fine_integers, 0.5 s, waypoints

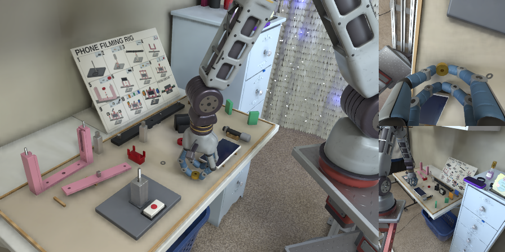R 675 -133 854, -6 -9 -99, 81 -58 0, 18, tips 19 -16 146, 18 18 146, -18 6 142, -18 -7 142. Base. Camera 940 519 1429, -28 -80 -52, -96 28 7
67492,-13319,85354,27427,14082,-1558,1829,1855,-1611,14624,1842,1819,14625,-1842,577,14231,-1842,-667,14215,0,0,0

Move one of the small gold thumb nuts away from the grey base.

67489,-13318,84600,27494,14116,-1502,383,1855,-377,14144,1842,106,13921,-1842,114,14032,-1842,-141,13991,-6,14,-2
